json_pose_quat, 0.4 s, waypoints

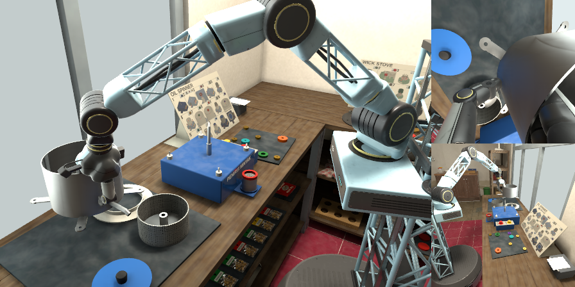R 832 334 190, 21 -14 -97, 77 -59 26, 0, tips 0 -14 175, 30 12 178, 0 6 177, -30 11 178. Base. Camera 375 1023 755, 17 -87 -46, -98 -20 1
{"arm": {"position": [0.832, 0.334, 0.190], "rotation": [0.112, 0.889, 0.440, 0.065], "gripper": 0.000, "thumb": [0.000, -0.014, 0.175], "index": [0.030, 0.012, 0.178], "middle": [0.000, 0.006, 0.177], "ring": [-0.030, 0.011, 0.178]}, "base": [0.000, 0.000, 0.000]}

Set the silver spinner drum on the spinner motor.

{"arm": {"position": [0.743, 0.222, 0.260], "rotation": [0.127, 0.885, 0.444, 0.068], "gripper": 0.001, "thumb": [0.000, 0.011, 0.162], "index": [0.030, -0.002, 0.172], "middle": [0.000, -0.003, 0.172], "ring": [-0.030, -0.003, 0.172]}}
